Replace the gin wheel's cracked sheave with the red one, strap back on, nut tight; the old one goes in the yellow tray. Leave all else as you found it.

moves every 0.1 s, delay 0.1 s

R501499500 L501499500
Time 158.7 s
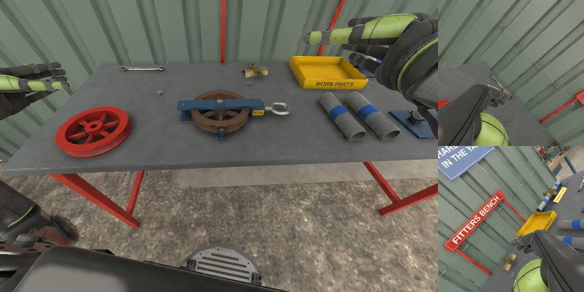C550 R544521327445517582583502555096t515488623i521606624m504606625r487607622l472604602e620535263 L409545336576514563564495423096t515512623i521394624m504394625r487393622l472396602e397611268 E510550

R501497500 L501497500
R501491499e500492500 L501491500e500492500
R500483499e500483500 L501483499e500483500
R500476500e500478500 L501476499e499477501
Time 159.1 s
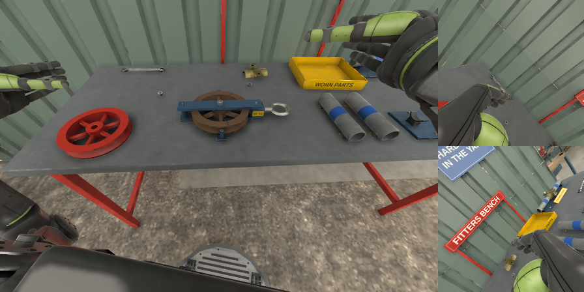C550 R544520326445517582583502555096t515488623i521606624m504606625r487607622l472604602e620534263 L409544336576514563564495423096t515512623i521394624m504394625r487393622l472396602e396610268 E510550

R501474500e499477500 L500473500e496475502
R501477499e500479500 L500476500e498477501
R501479499e500480500 L501479499e500480500
R501480500e500480500 L501479499e501481500
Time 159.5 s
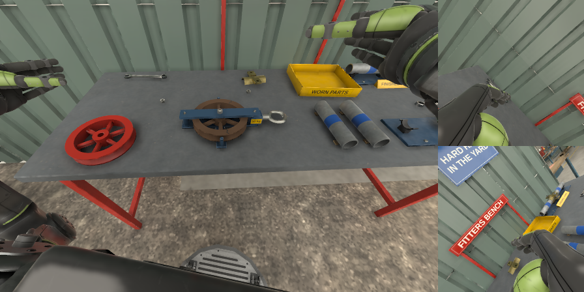C550 R544519326445517582583502555096t515488623i521606624m504606625r487607622l472604602e620535263 L409543336576514563564495423096t515512623i521394624m504394625r487393622l472396602e395610268 E510550

R501479500e500479500 L501479500e500480500
R501480499e500480500 L501480500e501480499
R501483499e501482500 L501483499e504483498
R501490499e501487500 L500489499e505489497
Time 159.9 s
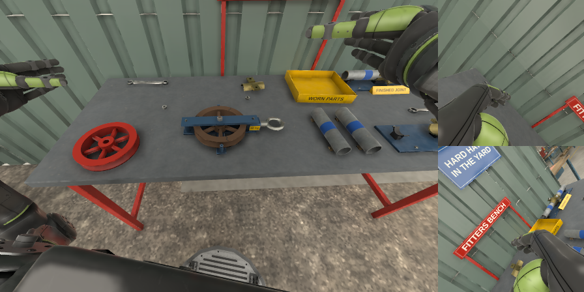C550 R544519326445517582583502555096t515488623i521606624m504606625r487607622l472604602e620535263 L409543336576514563564495423096t515512623i521394624m504394625r487393622l472396602e395611268 E510550

hold
hold
hold
hold
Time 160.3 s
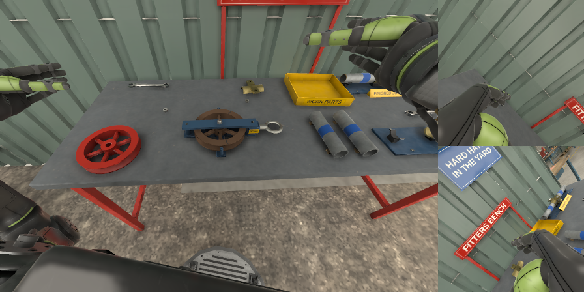C550 R544521326445517582583502555096t515488623i521606624m504606625r487607622l472604602e620535263 L409545336576514563564495423096t515512623i521394624m504394625r487393622l472396602e397611267 E510550

hold
Rm500499500
Ri498500500m500485500r500492501l500499501
Ri496500500m500453485r500462496l502480507
Ri495500500m501445465r502437471l505448498
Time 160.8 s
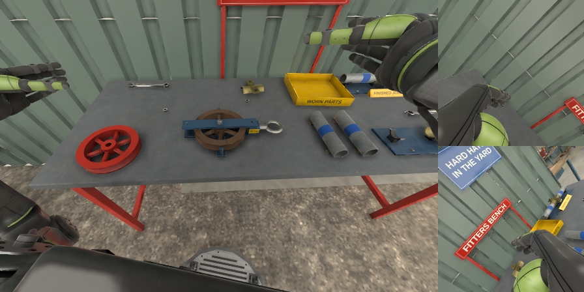C550 R544521326445517582583502555096t515488623i520606624m504597625r487601622l472603603e620535263 L409545336576514563564495423096t515512623i521394624m504394625r487393622l472396602e397611267 E510550

Rm502458453r502446450l507437471
Ri498500500m502482464r502473451l505458452
Rr501495473l502486464
Rl500501482
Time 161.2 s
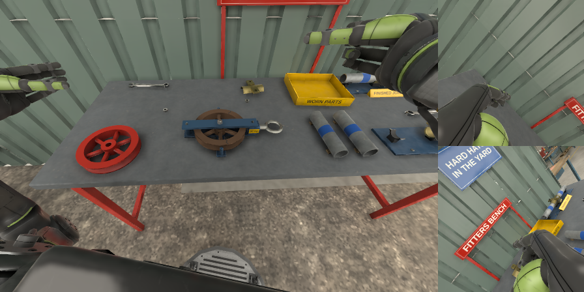C550 R544521326445517582583502555071t515488623i516604624m506544577r489540572l479537570e620535263 L409545336576514563564495423096t515512623i521394624m504394625r487393622l472396602e397611267 E510550

Rr500501497l500501496
R500504500497500498500t500511501i500489501l501501496 L506500502500503502500t500489501i500511501m500512500r500512500l500509504
R501513501493499495500 L515502507500507505500
R501521501489499492500t500513501i500487500 L522504511499511508500t500487501i500513500m500512500r500512500
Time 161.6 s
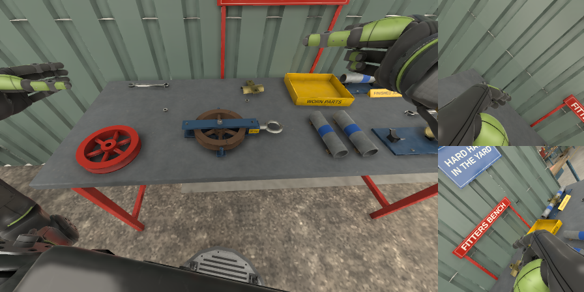C550 R544523327446520581583501555062t515494624i516599625m506543575r490540566l479539560e620535263 L411545336578516560562496421090t515506624i521401626m504400625r488400622l472401605e397611268 E510550

R502525501487499490500t500510496i499487489 L525506514499513510500t500488500i500511500m500512500r500512500l501507503
R501525502486499489500t500512490i500486484 L527506515499514510500t500497500i500501500m500501500r500506500
R501525502486499489500t501513483i501489484 L528506515499514510500t500486500i500507501m500504500r500506500l500507503
R501526502486499490500i502490492 L527506514499514510500t500496500i500504500m500505500r500504500l500506501
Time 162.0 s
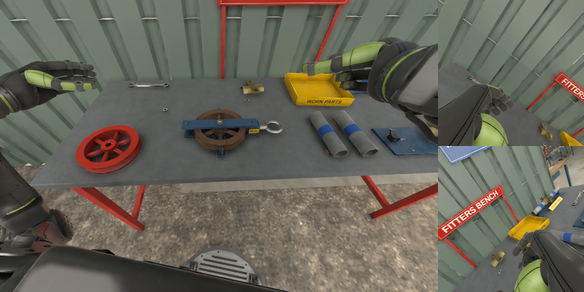C550 R545534327449543574583500556037t515510618i515580612m506543575r490541566l479539560e620535264 L422549342585528544545502411070t515495625i521411626m504410625r488412622l473409608e394608270 E510550

R501526501486499490500t501511491i501495497 L527505514499514510500i500503500m500505500
R501526502485499490500i500495500 L528505515499514510500t500501500i500502500m500504500
R501525502485498490500t499501499i500498499m500500499 L529506515500514510500t500489499i500504500
R501526502486499489500t500505499i501491498m500500497r500500498l500500498 L528506514500514510500t500499500i500502500
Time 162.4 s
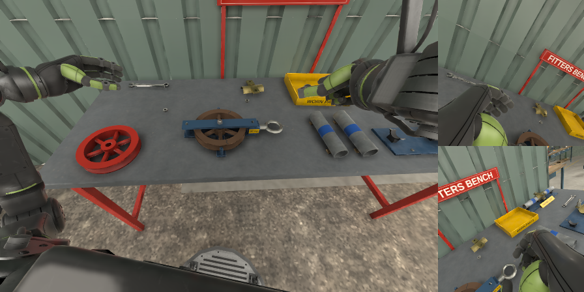C550 R545549328457568560581500558021t517521606i517572608m506543575r490541566l479539560e617534268 L436553349587544522521507403057t515488625i521417626m504416625r488416622l473414609e391600276 E510550

R500526502486499489500t500502500i500499500m500500499r501500500l500499500e491496511 L528506514499514510500t500493499i500503499m500503499e502485522
R500526502486499490500m500500501 L529505514499514510500t500506500i500499500m500501500
R500525502486499490500t500502499i500498500m500500501r500499500l501500500 L529505514499514510500
R500526502486499490500t501500500i500501500m500500501r499500500l500501500e489492511 L529506514500513510500i500498500
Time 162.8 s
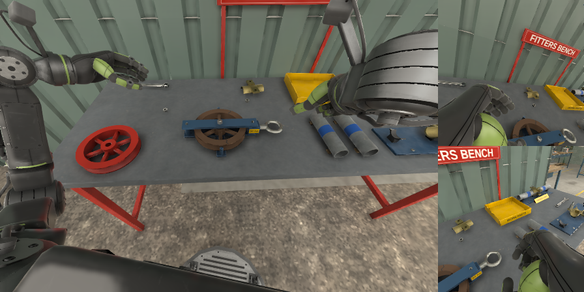C550 R545561329469585543580499560018t517524606i517570607m506543574r491540566l479539559e613533273 L448556355582557502498506400055t515488624i521417626m504417625r488416622l473414609e392593287 E510550

R500526502486499490500e488487509 L529506514500513509500
R500526502487498490500t500499501l500500501e486486509 L530506514499514510500
R500527502486498489500e485490512 L530506514499514510500
R500527502486499489500e482488513 L529506513499513510500
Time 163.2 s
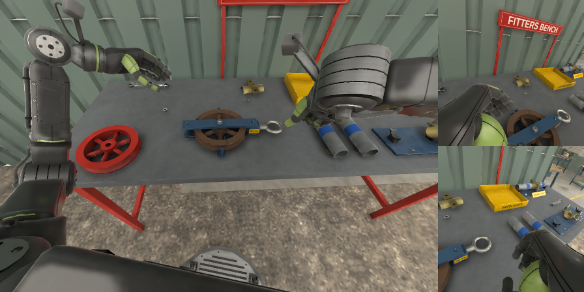C550 R546572329480594526579499561018t517524606i517570607m506543574r490540566l479539560e609529276 L458560360573567487479504402058t515490624i521417625m504417625r488416622l473414609e397588295 E510550

R500527502486499490500e481492514 L526506512500512509500
R500525502487499490500e481495515 L519503508500509506500
R500525501487499491500e479496515 L510500502
R500518500491499493500e484495510
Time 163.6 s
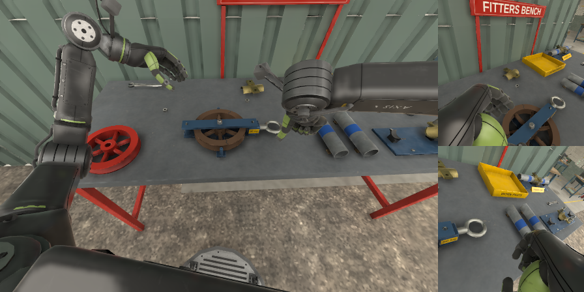C550 R546585330495600506578500563018t517524607i517570607m506543574r490540566l479539560e601526282 L467562364562574476464500407058t515490624i521417625m504417625r488416622l473414609e405582305 E510550

R500507500496500497500e493497504
hold
hold
R501499499
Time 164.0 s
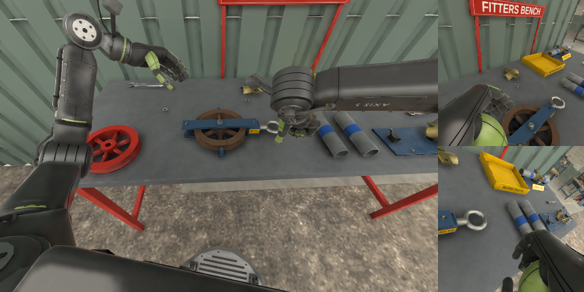C550 R546588330500600499578500563018t517524607i517570607m506543574r490540566l479539560e597524285 L467562364563574476464500407058t515490624i521417625m504417625r488416622l473414609e406582305 E510550

hold
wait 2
R501498498
hold
L501498499
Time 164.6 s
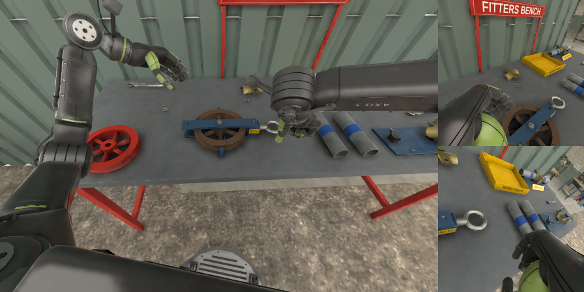C550 R546588330500600500578500563018t517524607i517570607m506543574r490540566l479539560e597524284 L467562364563574476464500407058t515490624i521417625m504417625r488416622l473414609e406582305 E510550

hold
B500500501
B504500509
B511500523
B520500539
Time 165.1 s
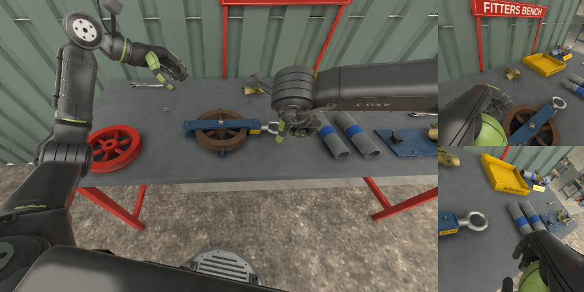C550 R546588330500600500578500563018t517524607i517570607m506543574r490540566l479539560e597524286 L467562364562574476464500407058t515490624i521417625m504417625r488416622l473414609e406582307 E510550

B526500553
B531500563
B533501568
B534501569
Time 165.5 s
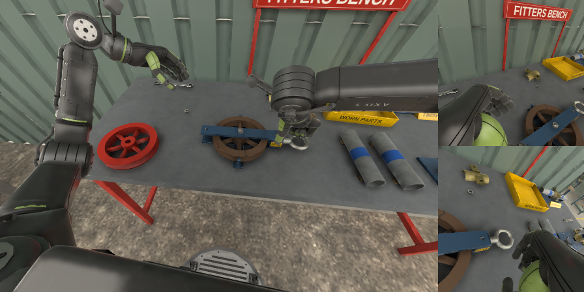C550 R546588330500600500578501563018t517524607i517570607m506543574r490540566l479539560e596524285 L467562364562574476464500407058t515490624i521417625m504417625r488416622l473414609e405582305 E510550

B532501566
R499498497 B529501560
B523501548
B516500533
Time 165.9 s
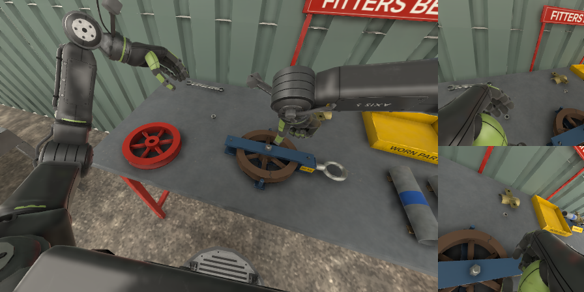C550 R546588329500600499578501563018t517524607i517570607m506543574r490540566l479539560e596524284 L467562363563574476464500407058t515490624i521417625m504417625r488416622l473414609e405582304 E510550

B508500517
hold
hold
hold
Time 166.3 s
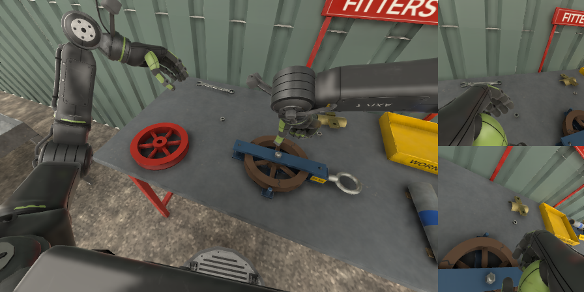C550 R546588329500600500578500563018t517524607i517570607m506543574r490540566l479539560e597524284 L467562363563574476464500407058t515490624i521417625m504417625r488416622l473414609e406582305 E510550

hold
hold
hold
hold
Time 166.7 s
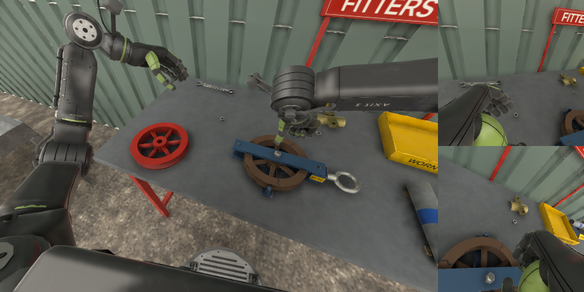C550 R546588330500600500578500563018t517524607i517570607m506543574r490540566l479539560e597524284 L467562364563574476464500407058t515490624i521417625m504417625r488416622l473414609e406582305 E510550

hold
E497499
L501499499 E480490
E455478
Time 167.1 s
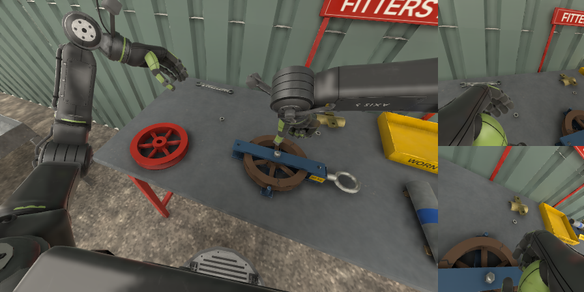C550 R545588330500600500577500563018t517524607i517570607m506543574r490540566l479539560e596524285 L466562363563574477465500406058t515490624i521417625m504417625r488416622l473414609e405582305 E509550

E436469
E437470
hold
hold
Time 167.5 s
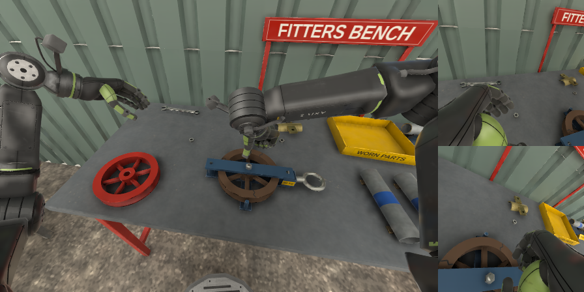C543 R518591338500600500559500581018t517524607i517570607m506543574r490540566l479539560e579527307 L433565350567574493490500400058t515490624i521417625m504417625r488416622l473414609e389584277 E494542

hold
hold
hold
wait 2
R501510499t500501499
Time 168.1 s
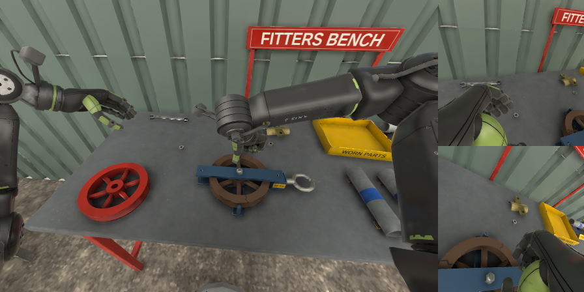C542 R516591338500600500557500582018t517524607i517570607m506543574r490540566l479539560e577527309 L430565348567574495492500400058t515490624i521417625m504417625r488416622l473414609e388585274 E493542

R501522499t500504499i500497500m500500499r500500499l500500499
R501530499500499500500t500503500m500501500r501500500l501500500
R501530499t500504499i500496499m500500499r500500499l500500499
R500525498t500499500i500500501m500500501r500500501l500500501
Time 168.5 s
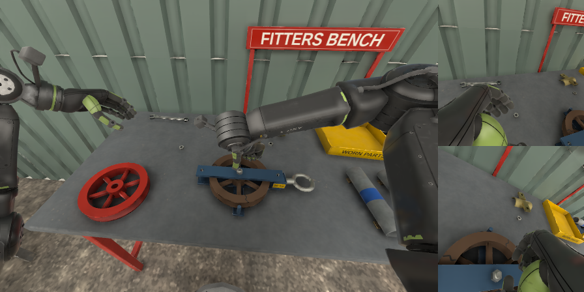C542 R516602338500600500556500583014t517527606i517568607m506544574r490540566l479539559e576533311 L430565348567574495492500400058t515490624i521417625m504417625r488416622l473414609e388585274 E493542

R500520498t500502499i500497499m500500499r500500499l500500499
R501515498t500498501i500500501m500500501r500500501l500500501
R501513499t500499501
R501512499m500500501
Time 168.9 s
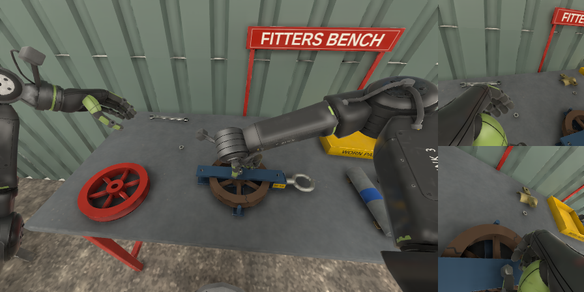C542 R516609337500600500556500583013t517527606i517567607m506544574r490540566l478539559e575537313 L430565348567574495492500400058t515490624i521417625m504417625r488416622l473414609e388585274 E493542

R501511499
R501506499
Ri500501501
R501503499
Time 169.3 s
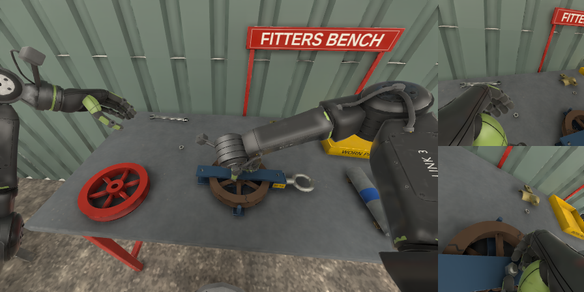C542 R515613338500600500556500583014t517526606i517567607m506544574r490540566l478539560e574539314 L430565348567574495492500400058t515490624i521417625m504417625r488416622l473414609e388585275 E493542

hold
Rt501505500i500496501
R501501499
R501500499
Rt500498500i500496501
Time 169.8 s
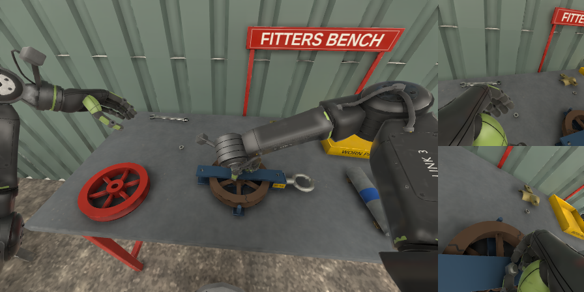C542 R515612338500600500556500583010t517529607i518563607m506544574r490540566l478539560e574539313 L430565348567574495492500400058t515490624i521417625m504417625r488416622l473414609e388585275 E493542

R501500499i500496501
Ri500496501
R501500499500497500500i500495500
R501500498500481500500i500495500
R501500497500463500500t500503499i500498499l501500499
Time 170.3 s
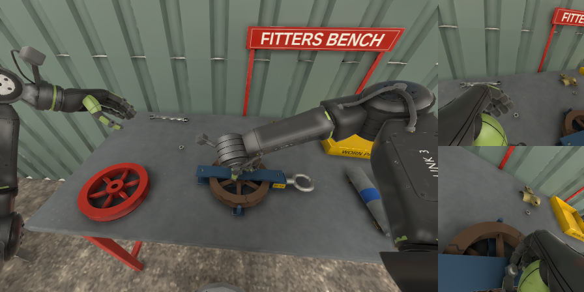C542 R516612338500600500546500589009t517527606i518559608m506544574r490540566l478539560e577538312 L430565348567574495492500400058t515490624i521417625m504417625r488416622l473414609e388585274 E493542

R500500497499454501500t501511496i502492495m500500497r500500497l501500498e539497483
R499501497499452501500t501517493i503486491l501500497
R499500498500452501500t502517492i504483489m500500497r500500497
R499500499500456501500t503517491i503480488m500500497r500500497l501500497e534501479
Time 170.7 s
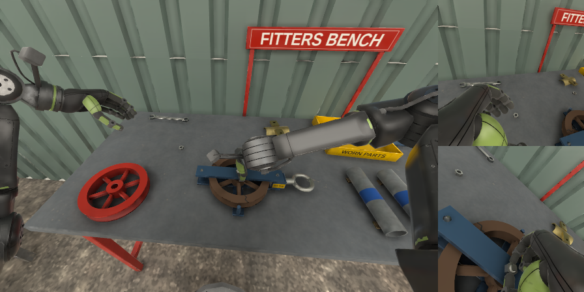C542 R515612338500600500480500598006t516530606i518560608m506544572r490540564l479539557e593538304 L430565348567574495492500400058t515490624i521417625m504417625r488416622l473414609e388585274 E493542

R499500499501472501500m500500497r500500497
R499500499501489501500i504481489m500500497r500500497l501500498
R499500499500497500500i503481488m500500497r500500497l500500498
hold
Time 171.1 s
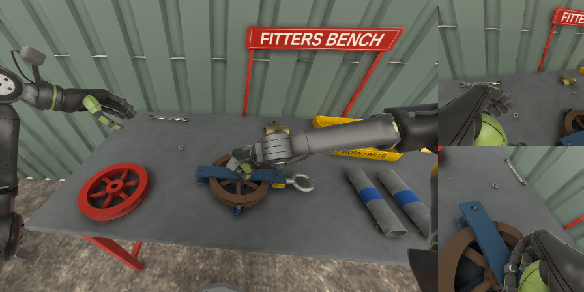C542 R515612338500600500456500590006t515531607i518560608m506544568r490540560l479539555e598538301 L430565348567574495492500400058t515490624i521417625m504417625r488416622l473414609e388585275 E493542

Rt504516491m500500497r500501497l500500498
R500499499
Rm500500497l500501498
hold
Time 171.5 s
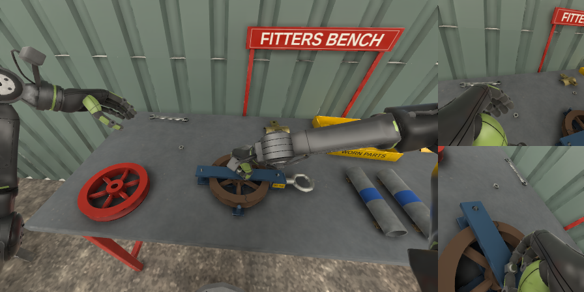C542 R515612338500600500456500590006t516531607i518560609m506544564r490541557l479540552e598538301 L430565348567574495492500400058t515490624i521417625m504417625r488416622l473414609e388585274 E493542

Ri504480487m500501498r499501499l500501499
R500499499
hold
Rr500501499l500501499
hold
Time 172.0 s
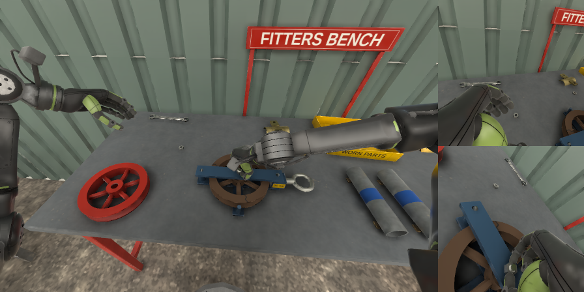C542 R515612338500600500456500590007t516531607i519560609m506545563r490542556l478541551e598538301 L430565348567574495492500400058t515490624i521417625m504417625r488416622l473414609e388585274 E493542

Rt504516492i503481488
Rt502508496i501490495
R499501498t500499500i501500500r500499501l500499501
Rt500497500i500502500
Rt500495501i500504500
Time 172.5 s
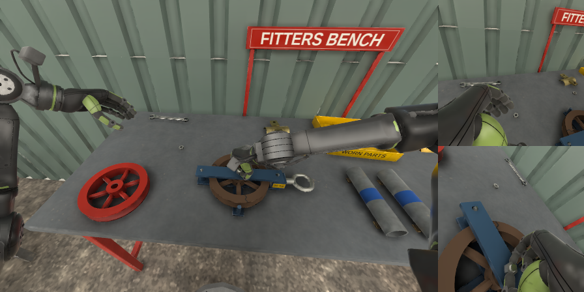C542 R515612338500600500456500590007t516530607i519561609m506545563r490542556l478541551e598538301 L430565348567574495492500400058t515490624i521417625m504417625r488416622l473414609e388585274 E493542

R501501499500514500500i500504500
R502501499499536499500t500498499i500503500
R502501499499550499500i500503501
R501501498500554499500
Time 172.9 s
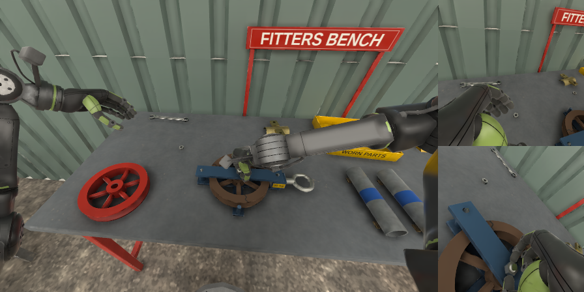C542 R515612338500600499478501598012t516527607i519564608m506545563r490541557l478540552e594538304 L430565348567574495492500400058t515490624i521417625m504417625r488416622l473414609e388585275 E493542

R501500498501555498500t500501500e449500523
R501500497500555498500i499503502
R501500497500555499500e452497513
R501500497499555499500e454487507
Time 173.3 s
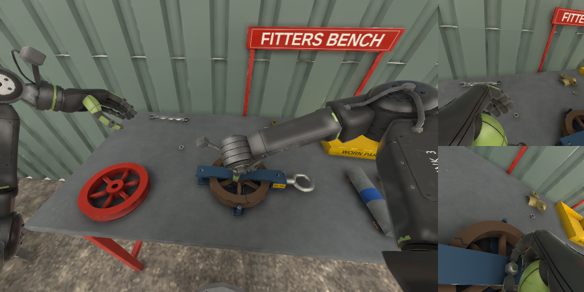C542 R515612337499600500555500584012t516527607i519564608m506545563r490541557l478540552e575539313 L430565348567574495492500400058t515490624i521417625m504417625r488416622l473414609e388585274 E493542

R501500497499555498500e456484503
R500500498500555499500i499503502e466496503
R500499498500555499500
R500500498499555500500
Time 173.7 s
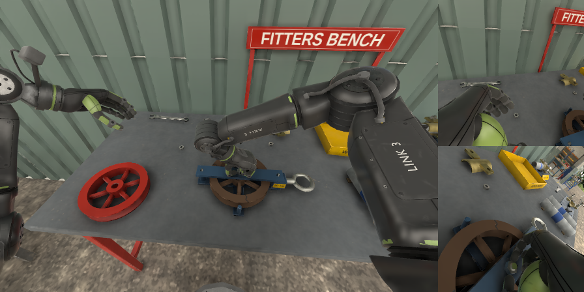C542 R515612337500600501598500518013t516527607i519565608m506545563r490541557l478540552e558534315 L431565348567574495492500400058t515490624i521417625m504417625r488416622l473414609e388585274 E493542

R500500499499554500500
R499500499499555500500
R499499499500554500500
R500499499500554500500i500501501e510509502
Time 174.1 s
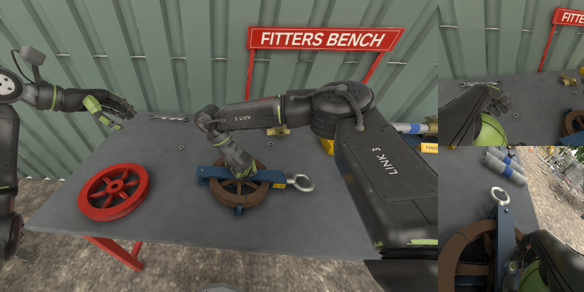C542 R515612336500600500581500441013t516527607i518566609m506545563r490541557l478540552e555541317 L431565348567574495492500400058t515490624i521417625m504417625r488416622l473414609e388585274 E493542

R500499500499555500500
R500499500499554500500i500500501
R501499500500554500500
R501499500500553500500
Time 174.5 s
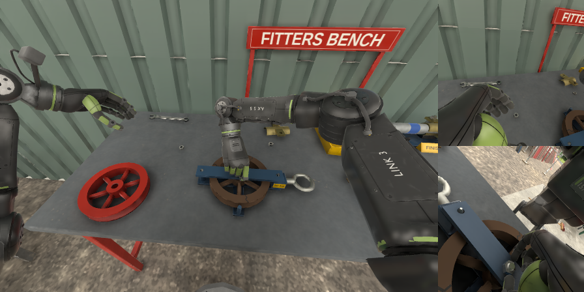C542 R514612337500600500503500400013t516527607i518566609m506545563r490541557l478540552e567544316 L431565348567574495492500400058t515490624i521417625m504417625r488416622l473414609e388585274 E493542

R501499500500554500500
R501499500500554500500i501500500
R501499499499554500500
R501499499499554500500
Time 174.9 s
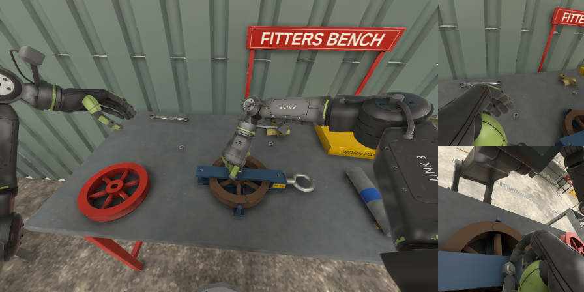C542 R514613337501600500438501422013t515527607i518566609m506545563r490541557l478540552e581543312 L430565348567574495492500400058t515490624i521417625m504417625r488416622l473414609e388585274 E493542

R501500499500554499500
R501500498500554499500t501501500i500499499
R501499497500540500500
R500499498500518501500i499500500
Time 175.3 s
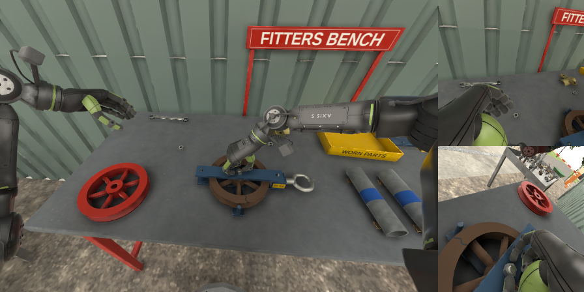C542 R514613338501600500400501491013t515527607i519565609m506545563r490541557l478540552e595536302 L430565348567574495492500400058t515490624i521417625m504417625r488416622l473414609e388585274 E493542

hold
hold
R499499499501499499500t503501499i500499499m500499503r500500502l501500502
R499499498t502501499i500494499m500499512r500499509l501499508
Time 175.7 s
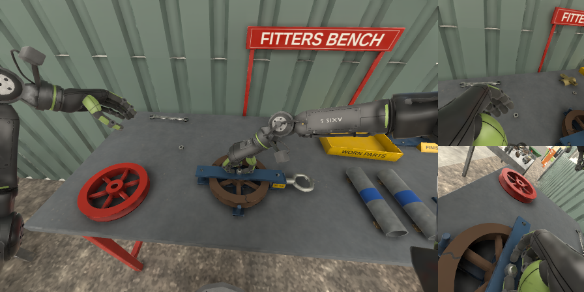C542 R515612338499600499400499507013t516527607i518565609m506545563r490541557l478540552e597533300 L430565348567574495492500400058t515490624i521417625m504417625r488416622l473414609e388585274 E493542

Rm500499511
Ri500495500
R500499499501496499500i500495500
R501499499501478499500i500495500
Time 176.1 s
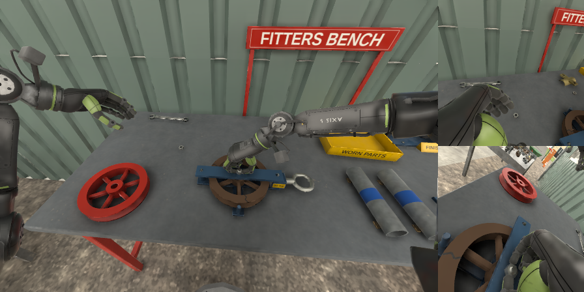C542 R515612338499600500400499507009t517527607i518559608m506543574r490540566l479539559e597534301 L430565348567574495492500400058t515490624i521417625m504417625r488416622l473414609e388585274 E493542

R501499500501459500500t500502499i500499499
R502500501500449501500t500506498i501495497m500500498r500500499l500500499
R502500500500446501500t500510496i502491494m500500497r500500497l501500497
R501500499501445501500t500510496i502488493m500500497
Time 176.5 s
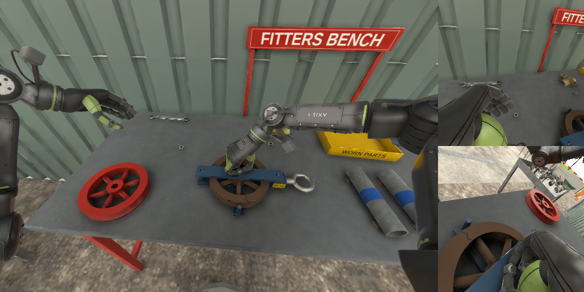C542 R515613338500600500414500450007t518530606i518560609m506543573r490540565l478539559e588544309 L430565348567574495492500400058t515490624i521417625m504417625r488416622l473414609e388585274 E493542

R501500499501445501500m500500497r500500497
R501500499501445500500m500500497r500500497l501500498e451502517
R501500499501446500500m500500497l500500498
R501500499501446500500m500500497r500500497l500500498
